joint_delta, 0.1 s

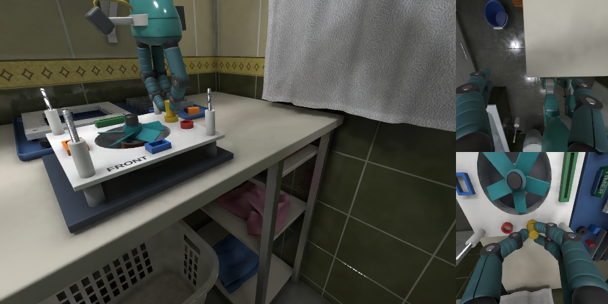R joints 106 72 -69 115 87 -92 63, 493 -211 821, 7 -10 -99, 99 8 6, 5, tips 0 -12 145, 12 11 147, -12 10 147. L joints 76 82 -18 131 -76 111 -21, 383 269 904, 0 0 -100, 0 -100 0, 126, tips 0 75 145, 12 -74 147, -12 -74 147. Torso joints 345. Base. Head -40 26. Camera 160 -59 896, 69 -58 -44, -64 -77 0

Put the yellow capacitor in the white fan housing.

R496499499501496503501495t500508497i500493498m500494498 B500500500
